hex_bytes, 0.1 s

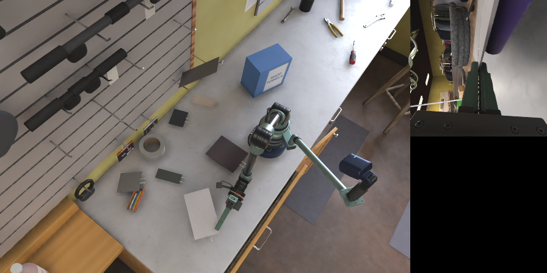R 132 1390 406, -49 26 -83, 14 96 22, 1. Camera 1448, 5 86 51, 100 -6 0

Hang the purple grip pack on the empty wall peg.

8157387AA8137FF892FFF
